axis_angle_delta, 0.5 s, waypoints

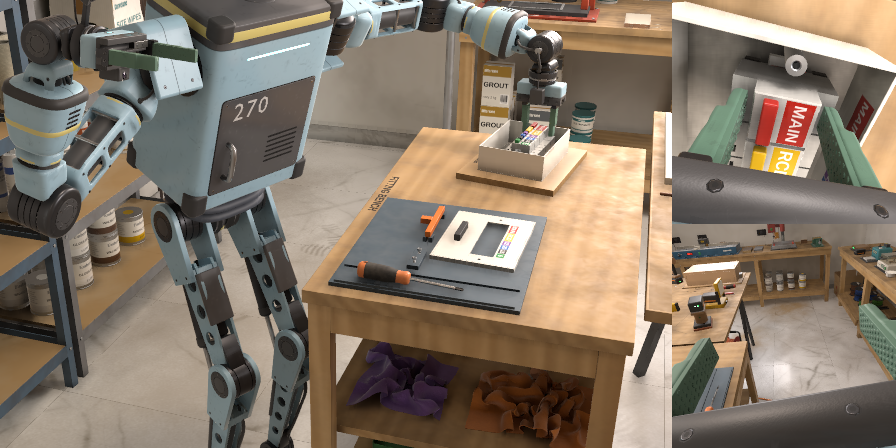R 372 -435 1334, 91 40 -7, 41 -90 15, 110. L 357 672 935, 1 0 -100, 97 26 2, 56. Base. Camera 1457 -1217 1678, -62 65 -43, 73 69 -1

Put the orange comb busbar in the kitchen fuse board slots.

right position: 0.0 0.0 -0.1; rotation: 0.25 0.97 0.08 0.1
left position: -0.1 -0.3 2.4; rotation: -0.28 0.40 -0.87 0.7; gripper: 5.7
base: 0.0 0.0 0.0
